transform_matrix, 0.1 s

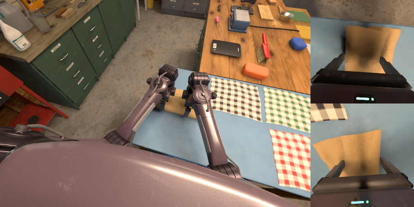R 505 -59 911, 0 0 -100, -100 1 0, 110. L 510 68 910, 0 0 -100, 100 -2 0, 110. Base. Camera 121 18 1517, 50 14 -86, 27 -96 0
right matrix: -0.014 -1.000 -0.001 0.505 -1.000 0.014 -0.003 -0.059 0.003 0.001 -1.000 0.911; gripper: 0.110
left matrix: 0.015 1.000 -0.001 0.510 1.000 -0.015 0.002 0.068 0.002 -0.001 -1.000 0.910; gripper: 0.110
base: 0.000 0.000 0.000

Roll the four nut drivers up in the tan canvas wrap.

right matrix: -0.014 -1.000 -0.002 0.506 -1.000 0.014 -0.003 -0.060 0.003 0.002 -1.000 0.905
left matrix: 0.015 1.000 -0.001 0.510 1.000 -0.015 0.001 0.068 0.001 -0.001 -1.000 0.904
